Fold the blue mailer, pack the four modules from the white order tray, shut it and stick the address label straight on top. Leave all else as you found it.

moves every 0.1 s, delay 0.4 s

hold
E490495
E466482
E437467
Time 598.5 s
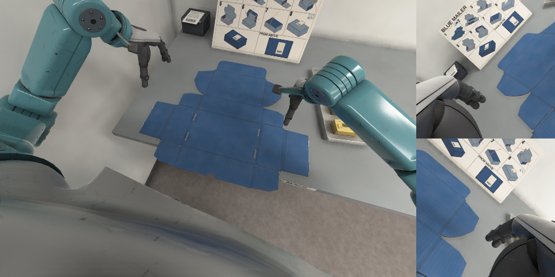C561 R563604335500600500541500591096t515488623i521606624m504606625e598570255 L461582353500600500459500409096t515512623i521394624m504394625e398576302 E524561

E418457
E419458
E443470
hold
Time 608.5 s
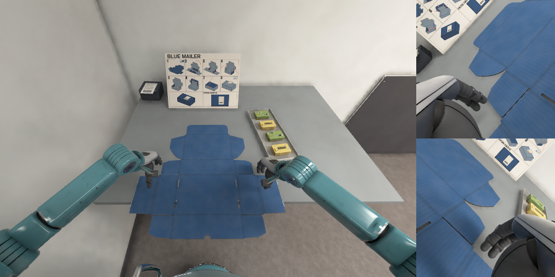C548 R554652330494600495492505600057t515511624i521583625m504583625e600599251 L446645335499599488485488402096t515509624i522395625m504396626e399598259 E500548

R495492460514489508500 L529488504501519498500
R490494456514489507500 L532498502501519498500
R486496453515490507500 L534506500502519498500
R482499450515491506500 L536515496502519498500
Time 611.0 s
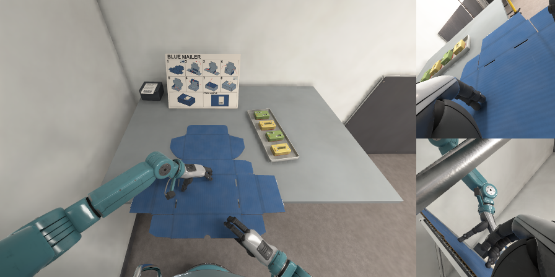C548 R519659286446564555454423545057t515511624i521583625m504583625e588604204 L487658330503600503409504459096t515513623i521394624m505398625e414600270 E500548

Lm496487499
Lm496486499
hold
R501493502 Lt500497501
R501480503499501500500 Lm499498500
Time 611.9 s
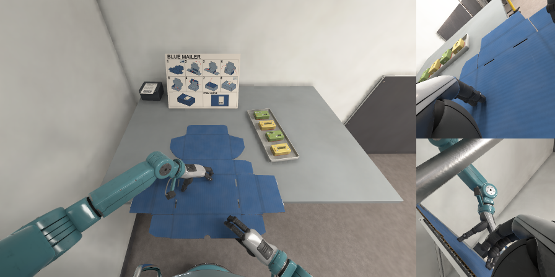C548 R519658286446564555454423545057t515511624i521583625m504583625e588604203 L487658329502600502409502458096t515513623i521394624m502385624e414600270 E500548

R501477528485508500500t498506500 Lm501507502
R501482532484508500500 Lt501495501m501508502
R502488534485509501500t498508500 Lt501494502i499501500m502510503
R502494536485509501500t498509500 Lm502512503
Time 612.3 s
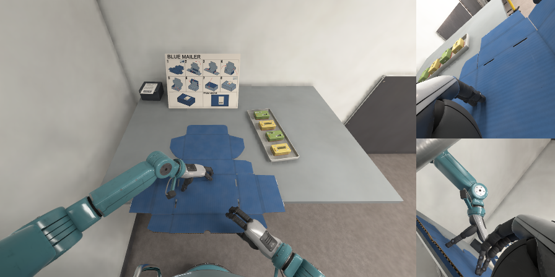C548 R520645291449570550459429557060t516507624i521583625m504583625e595600203 L487658330501600502409502458096t515514622i521394624m502386624e415600271 E500548

R501501536486508501500t498510500 Lt500492502m502513503
R502506536486508500500t498511500e498507538 Lt500492502m502514503
R502512534486508500500e495507536 Lt500491503m502516504
R502518532486508500500t499511500 Lt500489503m503517504
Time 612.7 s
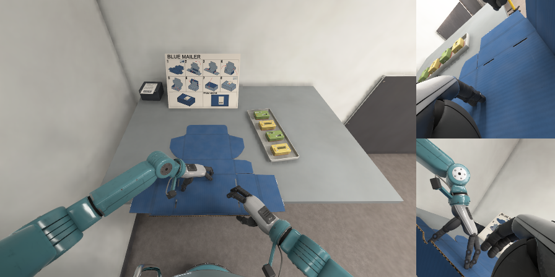C548 R520639303454579539468444576061t516506624i521583625m504583625e597602214 L487658330501600502409502458096t516515622i521394624m503386624e415600271 E500548

R502524527485508501500 Lt500488503m503518504
R503528523485508501500 Lt500488503m503520504
R502527517489506500500 Lt500487503i501500500m503521504
R500523510495504499500t497512499 Lm503523504
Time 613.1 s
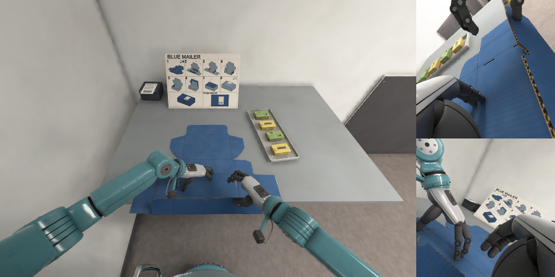C548 R521641314456585529477459588058t515509625i521583625m504583625e596604226 L488658330501600502409502458096t516515622i521394624m503386623e415600271 E500548

R499520505t495515499 Lt501486503m503523503
R499518503502501499500t494517499 Lt501486504m503524503
R499518503t494518500 Lt501485504m503525503
Rt493519500 Lt501485504m502524503
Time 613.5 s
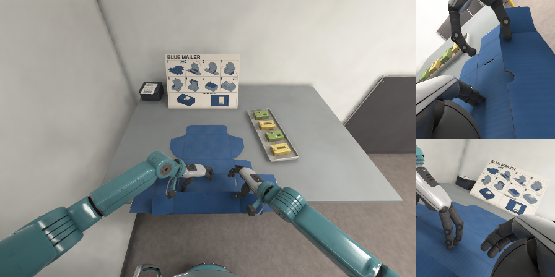C548 R522648323457589515487477597062t518506624i521583625m504583625e593606237 L487658330501600503409502458096t515513622i521394624m503387624e415600271 E500548

Rt492520500 Lt501486503m502525503
Rt492521499
Rt492521499 Lm501524502
Rt492522498
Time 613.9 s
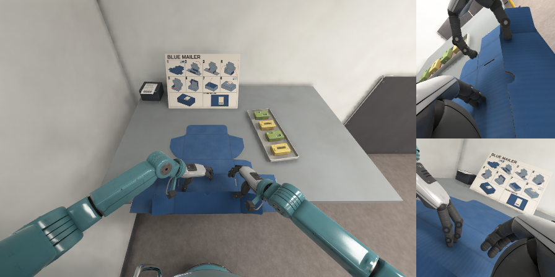C548 R522648323457590512487481597062t518505624i521583625m504583625e593606239 L487658330501600503409502458096t515512623i522395624m504390624e415600271 E500548

Rt491523498 Lt501488502m501523502
Rt491523498 Lt501490502
Rt491524498
Rt491524497 Lt501492502m501520502
Rt491525497 Lt501494501
Rt490525497 Lt501495501
Rt490526497 Lt501496500m500518502
Lt501497500
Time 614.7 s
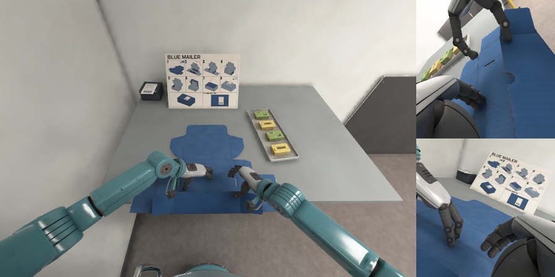C548 R522648323457590511488482598060t517508624i521583625m504583625e593606239 L488658331502600503409503458096t515510623i522395624m505396625e415600271 E500548

Rt490526496 Lm500517502
Rt490527496 Lt502497500
Lm501516502
Rt490527496
Rt490528496 Lt503497501m501515503
hold
Rt490528495 Lm501514503
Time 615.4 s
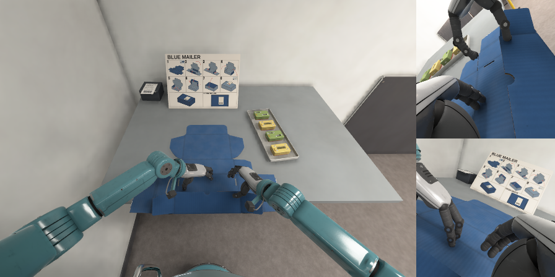C548 R522648323457590511488482598059t516509624i521583625m504583625e593606239 L488658330502600503409503459096t514510622i522395624m504396625e415600272 E500548

Rt490529495
Lm500513502
Lm500512502
Rt491529495
Lt503497501m500511502
hold
Rt491530494
Lt504497500m500510501
Lm501509501
hold
Lt503498501m503509502
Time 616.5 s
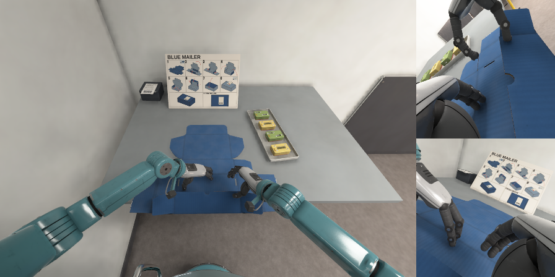C548 R522648322457590511488482598058t515509624i521583625m504583625e593606239 L488658331502600503409503459096t515510623i522395624m504396626e415600272 E500548

Rt492522496 Lm503509502
Rt492521496 Lm503508502
Rt492520497
Rt492520497 Lm504507502
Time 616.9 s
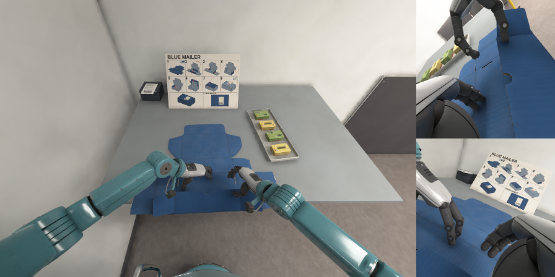C548 R522648322457590512488481598051t514516624i521583625m504583625e592606238 L487658331501600503409503458096t516510622i522395624m502396625e415600272 E500548

Rt492519497
Rt492519497 Lm504506502
Rt492518497
hold
Rt493517498 Lm504505502
Rt493516498
Lt502498500
Rt493516498
Rt493515498 Lm504504502
hold
Rt494514498
hold
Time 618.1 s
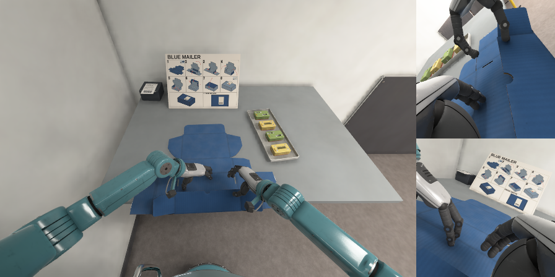C548 R522648323457589512488481597054t514513624i521583625m504583625e592606238 L487658331501600503409502458096t516509623i522395624m504395625e415600271 E500548

Rt494513499
Lm504504502
Lt501499500
Rt493513499 Lm504503502
hold
Rt494512499
hold
Lm504503502
Rt494511499 Lt500498501
Lm504502502
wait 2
Rt493510499
Lm504501502
hold
Lm504501501
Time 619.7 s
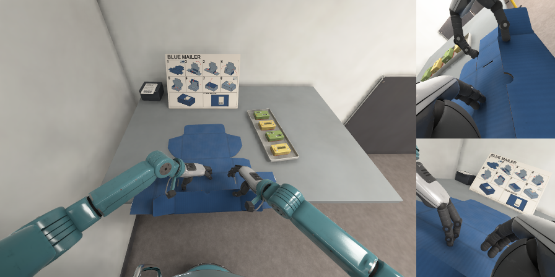C548 R522648323457589513488480597056t515512624i521583625m504583625e593606238 L487658331501600503410503457096t516509623i522395624m504395626e415600271 E500548

Rt493510499 Lt500499500
hold
Rt493509499 Lt499499500m504500501
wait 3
R503503490501501499500
R506490476499502499500
R508486469498504500500t494504500 Lm503500501
R512492466495505501500t499500500 Lt498498500m502499501
R516505469493505501500t501498501
R520514475492504500500t504495501 Lt498498500
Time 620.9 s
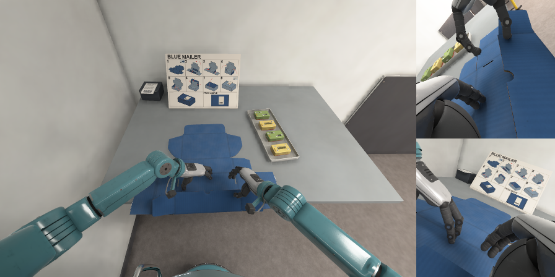C548 R523647319458590512489482598050t512517624i521583625m504583625e593606236 L487658330501600503410503457096t517509622i522395624m505395625e415600270 E500548

R526519486492504500500t505493501
R531521496493504500500t504494500 Lm502499501
R532519505494503500500t503496500
R528514513496502501500
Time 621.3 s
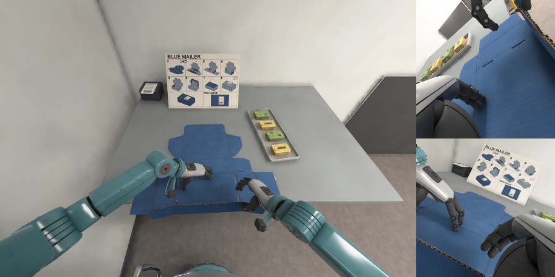C548 R528645306458590507496490599050t510518624i521583625m504583625e597604224 L487658330501600503410502457096t516509622i522395624m505394625e415600270 E500548

R516507524 Lt497498500
R501502532499500500500 Lm502499502
R488500534
R480500531 Lm502498502
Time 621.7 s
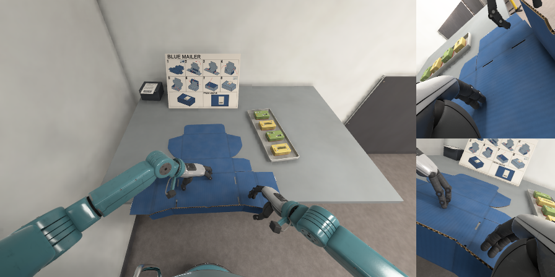C548 R540652304458591501500499600056t515511625i521583625m504583625e603599221 L487658330501600503410502457096t516509622i522395624m504394625e414600270 E500548

R473501524
R468502517
R465503507t502502499e473514510
R465504498e475513503
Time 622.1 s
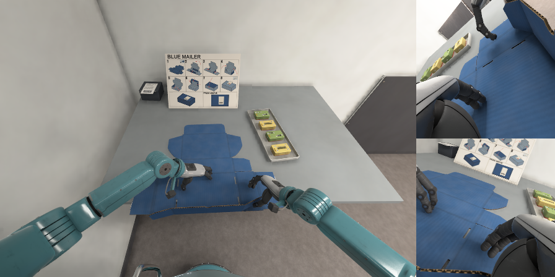C548 R540653316458591500501500600058t514510625i521583625m504583625e603600231 L487658330501600503410503457096t516509622i522395624m504394625e414600270 E500548

R467504489
R472504484t502500500
R483502488 Lm503497501
Rt502498501
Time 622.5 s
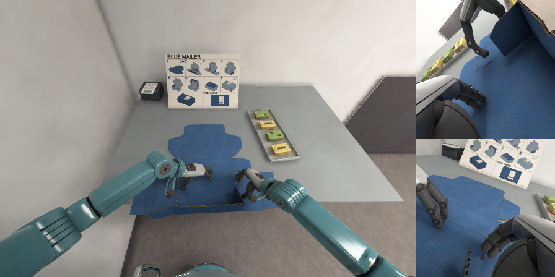C548 R527653321458591500500500600056t514511624i521583625m504583625e592606239 L487658330502600503410503457096t516509622i522395624m504394626e414600270 E500548

hold
R500502501
Rt500499500
Rt500499500 Lm502497500
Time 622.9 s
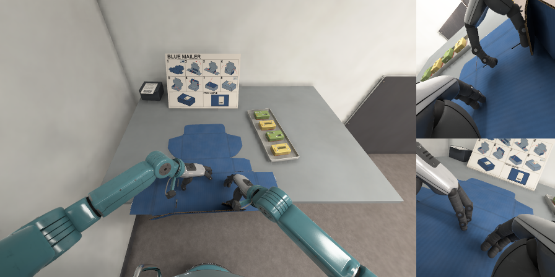C548 R517654316458591500501500600055t515512624i521583625m504583625e585610236 L487658330502600503410503457096t516509622i522395624m504394626e414600270 E500548

R501501501
Rt499498500
hold
hold
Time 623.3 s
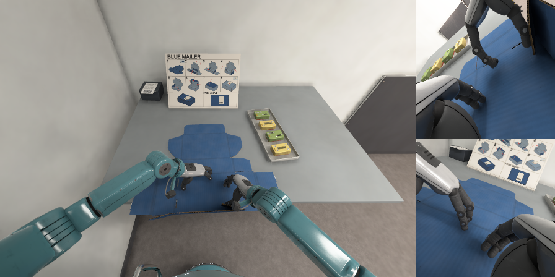C548 R517654316458591500501500600056t516511625i521583625m504583625e584610236 L487658330502600503410503457096t516509622i522395624m504394625e414600270 E500548

hold
Rt499498500
hold
Lt497498500
Rt499499500
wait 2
